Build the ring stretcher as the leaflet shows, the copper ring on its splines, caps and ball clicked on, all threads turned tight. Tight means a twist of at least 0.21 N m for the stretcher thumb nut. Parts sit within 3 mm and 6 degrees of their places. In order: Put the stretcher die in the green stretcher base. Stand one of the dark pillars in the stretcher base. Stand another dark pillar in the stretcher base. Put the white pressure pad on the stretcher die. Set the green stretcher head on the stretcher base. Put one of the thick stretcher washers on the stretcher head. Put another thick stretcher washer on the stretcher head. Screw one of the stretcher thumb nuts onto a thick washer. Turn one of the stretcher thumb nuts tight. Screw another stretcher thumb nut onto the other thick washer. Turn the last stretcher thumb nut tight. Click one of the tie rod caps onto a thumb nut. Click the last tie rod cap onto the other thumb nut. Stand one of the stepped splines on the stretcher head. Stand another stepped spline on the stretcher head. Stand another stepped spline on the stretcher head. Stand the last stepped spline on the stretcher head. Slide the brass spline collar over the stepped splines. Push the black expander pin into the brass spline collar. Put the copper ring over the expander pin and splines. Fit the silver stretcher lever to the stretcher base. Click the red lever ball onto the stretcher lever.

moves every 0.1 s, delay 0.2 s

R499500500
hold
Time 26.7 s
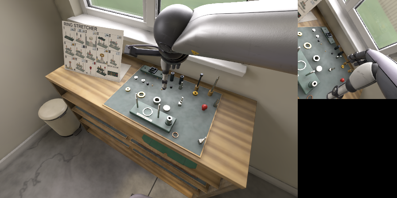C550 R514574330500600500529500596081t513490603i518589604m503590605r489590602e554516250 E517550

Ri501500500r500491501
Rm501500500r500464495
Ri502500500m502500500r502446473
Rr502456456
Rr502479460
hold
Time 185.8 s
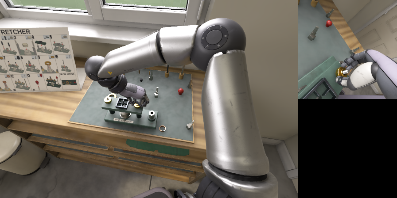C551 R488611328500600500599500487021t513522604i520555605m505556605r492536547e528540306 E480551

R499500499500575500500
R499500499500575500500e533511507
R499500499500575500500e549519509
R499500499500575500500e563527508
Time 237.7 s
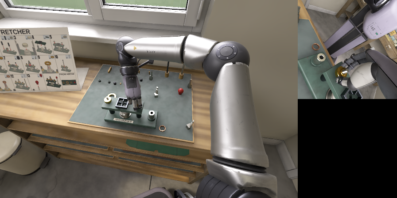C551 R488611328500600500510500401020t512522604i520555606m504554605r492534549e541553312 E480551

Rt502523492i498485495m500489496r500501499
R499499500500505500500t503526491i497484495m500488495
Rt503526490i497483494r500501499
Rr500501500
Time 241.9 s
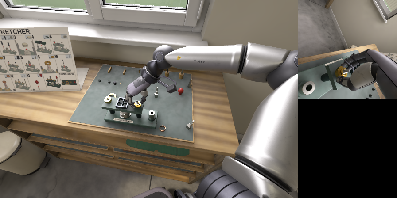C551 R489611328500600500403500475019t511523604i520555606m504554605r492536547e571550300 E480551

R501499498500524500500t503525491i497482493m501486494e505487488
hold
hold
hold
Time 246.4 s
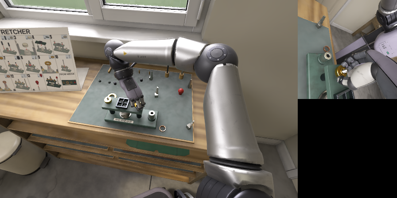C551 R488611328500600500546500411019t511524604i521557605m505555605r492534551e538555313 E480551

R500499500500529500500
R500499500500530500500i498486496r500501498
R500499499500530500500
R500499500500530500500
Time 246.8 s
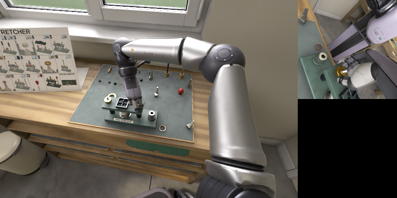C551 R488611328500600500521500402019t511524604i520557605m505555605r492534549e541555313 E480551

R500499500500529500500t505526490r500501499
R500499500500528500500
R500499499500520500500t505523492i498488496m500490496r500501499
R500499499500512500500t505524491i498487496m500489496
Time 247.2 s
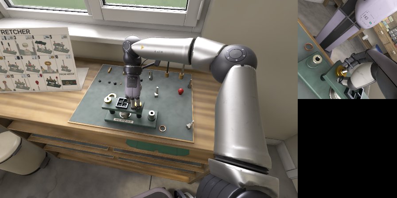C551 R488611328500600500489500401019t511524604i521557605m505555605r492535548e547555312 E480551

Rt505526490i497486495m500489495
hold
hold
hold
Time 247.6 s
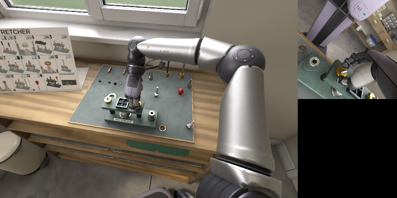C551 R488611329500600500475500403019t512524604i520557605m505555605r492536547e550554311 E480551

R500499499500510500500
R500499500500521500500
R501499500500530500500
R501499499500532500500
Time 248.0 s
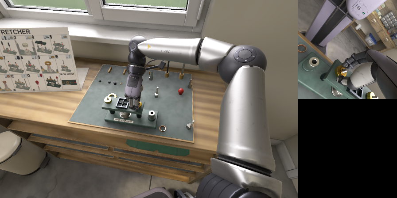C551 R488611329500600500470500405019t512524604i519557605m505555605r492536547e551554311 E480551

R501499499500524500500
hold
R500499499500506500500
hold
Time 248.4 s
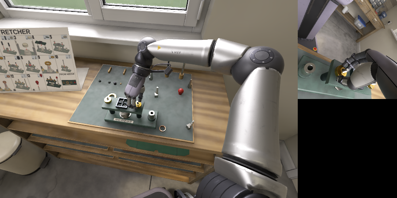C551 R488611329500600500443500418019t513524604i519557605m505555605r492536547e558554309 E480551

hold
hold
R500499498500511500500
R501499498500521500500
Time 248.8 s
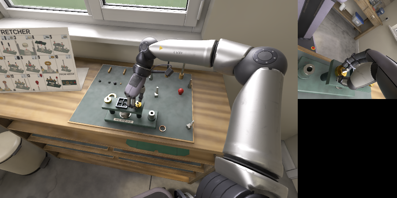C551 R488611329500600500440500420019t513524604i519557605m505555605r492536547e559554308 E480551

R501499498500530500500
R501499498500532500500t503525490
R501499498500524500500
R501499498500514500500
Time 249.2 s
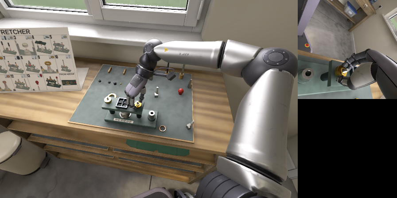C551 R488611329500600500425500434019t512524604i519557605m505555605r492536547e563553306 E480551

hold
hold
hold
hold
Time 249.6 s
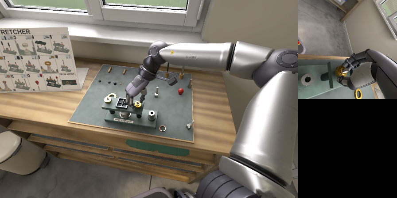C551 R488611329500600500415500448019t511524604i519557605m505555605r492536547e567552304 E480551

R500499498500511500500e509502495
R500499498500521500500
R501499497500530500500
R501499497500532500500
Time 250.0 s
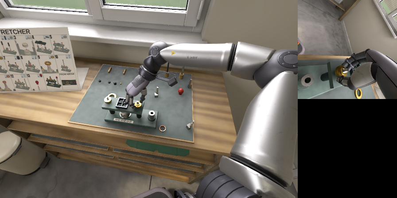C551 R489611329500600500412500452019t511524604i519557605m505555605r492536547e567552303 E480551

R500499497500524500500
hold
hold
R500499498500502500500
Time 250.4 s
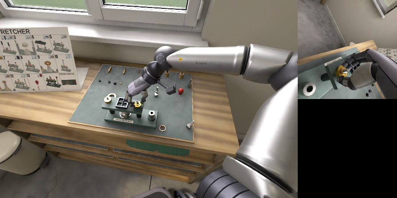C551 R489611329500600500402500481019t511524604i519557605m505555605r492536547e572550299 E480551

hold
hold
Rt504519494i499489497m499490497
Rt501507498i500496499m500497499
Rt500499500i500501500m500501500
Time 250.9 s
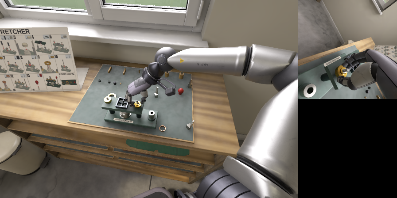C551 R489611329500600500401500484019t511524604i519557605m505555605r492536547e573550298 E480551

Rt500498500i499502500m501502500
Rt500497500i499503500m500503500
Rt500496500i500504500m500504500
Rt502492500i500506500m500507500r500499504
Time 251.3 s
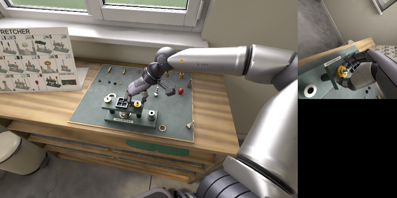C551 R489611328500600500401500484024t510522604i520559605m505558605r492536547e573550298 E480551

Rt502494500i500503500m500505500r500498505
Ri500501500m500502500r500498506
Rr500499504
Rr500500503
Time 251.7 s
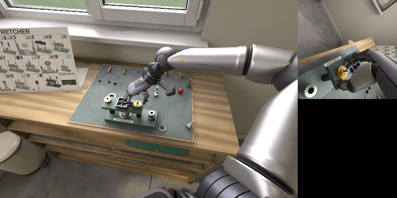C551 R489611328500600500401500484036t512516604i519564605m505564605r492534551e573550298 E480551

Rr500500502
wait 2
R499498499
R499493499e500493500
R499485499e500485500
R499476499e500477500
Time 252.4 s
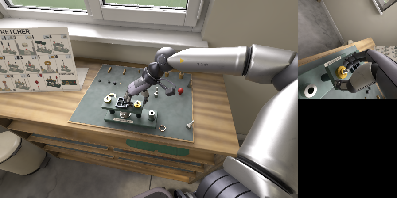C551 R489611328500600500401500484036t512515604i520564605m505564605r492534555e573550298 E480551

R499469499e501472499
R499465499e501470499
R499467499e501470499
R499469499e501471499
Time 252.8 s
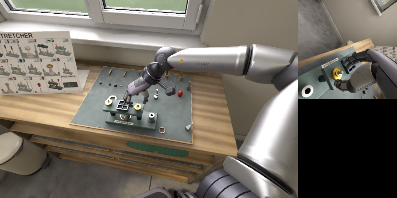C551 R489610328500600500401500484036t512515604i520564605m505564605r492534555e573550298 E480551

R499471499e500472500
R499472499e500472500
R499471500e500472500
R500473500e500472500
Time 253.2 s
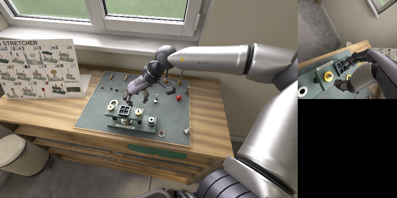C551 R489609328500600500401500484036t512515604i520564605m505564605r492534555e573549298 E480551

R500472499e501472500
R500472499e501471500
R499473499e500471501
R499479499e500475501
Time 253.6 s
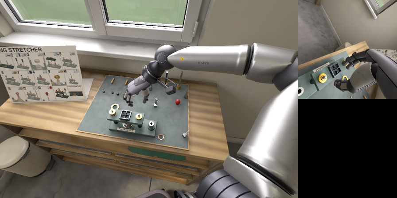C551 R489609328500600500401500484036t512515604i520564605m505564605r492534555e573549298 E480551

hold
hold
hold
hold
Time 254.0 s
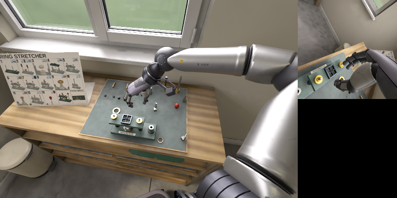C551 R489611328500600500401500484036t512515604i520564605m505564605r492534555e573550298 E480551

hold
Rt501497501i500504501m500496498
Rt500490501i498512501m499485490
Rt500481501i495520500m499475473
Rt500479499i495520498m500479465
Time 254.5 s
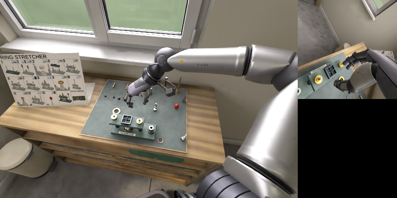C551 R489611328500600500401500484038t512513605i520566606m505561604r492534555e573550298 E480551

Rt500484497i495513497m501488472
Rm501497486
Rt500496499m501498494
Rm500500495
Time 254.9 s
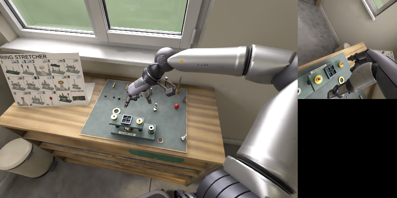C551 R489611328500600500401500484057t512492604i514587605m505537568r492534555e573550298 E480551

hold
hold
hold
hold
Re497494499
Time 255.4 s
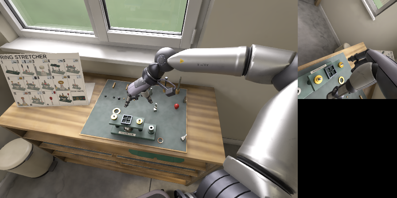C551 R489611328500600500401500484060t512489603i513587605m505537562r492534555e573550298 E480551

Re495489497
R499499499502500500500t500505502i500494501
R499500499505499501500t500512501i500488500
R500502498509498502500i500489500
R500504497514496503500t500511500i500493499
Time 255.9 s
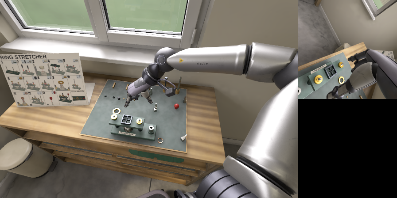C551 R489611328500600500401500484058t512490603i513585605m505537562r492534555e572547298 E480551

R501507496518495503500t500510499i500493499
R500509495521494504500t500505500i500495500
R500510495523494505500t500505500i500495500
R500511495523493506500t500501500i500499500
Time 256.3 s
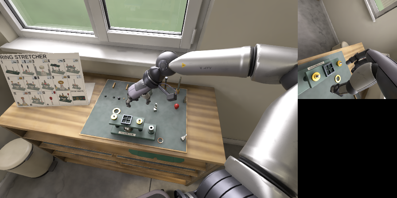C551 R489612328497599513402500481038t512504604i513572605m505537562r492534555e574547296 E480551

R501511495523493506500t500508500i500492500m500500499r500500499
R500513495523493506500t500503500i500499500m501500500r500500501
R499514495523493507500m500500501e484468489
R499515493522493508500i500503500m500500501r500500501e454445488
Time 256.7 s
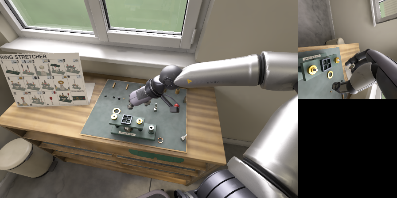C551 R489615328490593536404500474030t512509604i513567605m505537562r492534555e577546292 E480551

R501514493521493508500e430437490
R502513495521493508500e430451496
R503513497522494509500e446477506
R503514499523494509500e466499517
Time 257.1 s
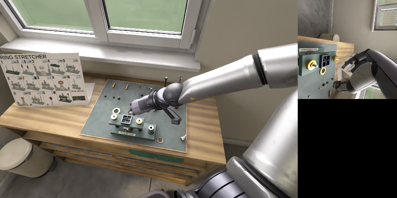C551 R488620327480580556406500466028t512511604i513567605m505537563r492534556e566532289 E480551

R504515499523494510500e481514524
R503516499522494510500
R502517498521495510500
R501517497521495510500
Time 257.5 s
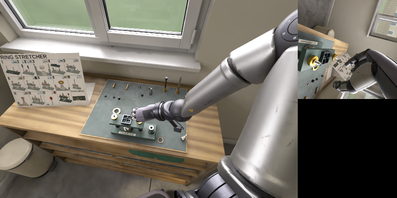C551 R489624327468562571409500459028t512511604i513567605m505537563r492534556e553528293 E480551

R501516497520495510500
R501515497519495509500
R501515498517495509500
R501514497516495509500
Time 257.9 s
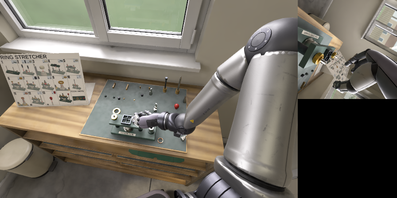C551 R490629326458541581411500454028t512511604i513567605m505537563r492534556e553539302 E480551

R501513498514495509500e503536516
R501513498513496508500
R501512498512496507500
R500511498511497507500
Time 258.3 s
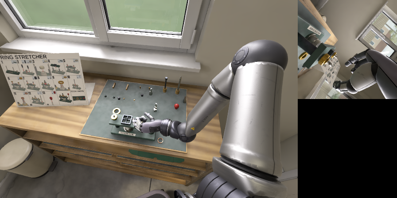C551 R490633326450522584414500449028t512511604i513567605m505537563r492534556e555551308 E480551

R500511498510497506500
R500514498
R500515498
R500511498
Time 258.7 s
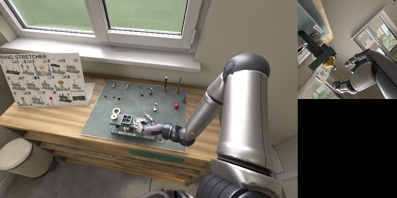C551 R490636326446507584416500446028t512511604i513567605m505537563r492534556e556560312 E480551

hold
hold
hold
R497504502t500502500i500498500
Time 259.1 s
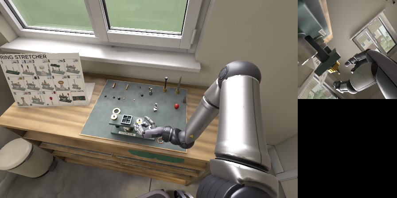C551 R490640325445504583417500445028t512511604i513567605m505537563r492534556e555566313 E480551

R495509505t500505500i500495500m500500499r500500499
R494514506t500501500i500499500
R495515505
R497512503t500499500
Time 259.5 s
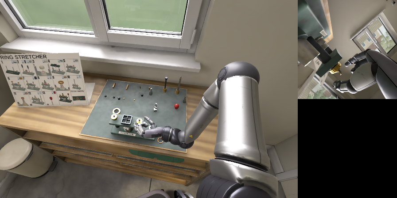C551 R490641326445504583416500445026t512513604i513565605m505537563r492534556e555567314 E480551

R498506501m500500501
hold
hold
hold
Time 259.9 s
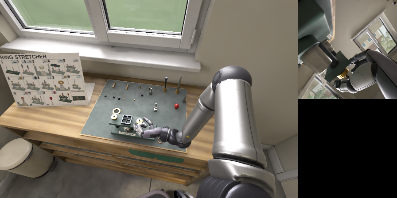C551 R489645327445504583417500445026t512513604i513566605m505537562r492534555e554571314 E480551

Rt500505500i500495500
hold
Rt500505500i500495500
Rt500504500i500495500
Rt500504500i500495500
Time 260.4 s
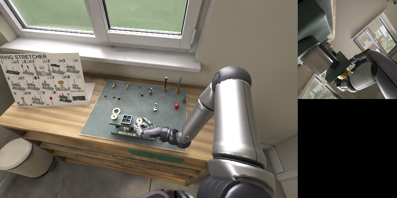C551 R489645327445504583416500445020t512517605i513562605m505537563r492534555e554571314 E480551

Rt500504500i500495500
Rt500504500i500495500
Rt500502499i500497499m500500499
Rt501506498i501493498m500500498r500500499
Rt501510497i501490497m500500497r500500497
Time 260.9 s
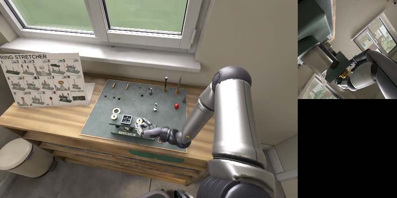C551 R489645327445504583416500445014t512520605i513557606m505537563r492534555e554571314 E480551

hold
Rm500500497
Rr500500498
Rm500500497r500500498
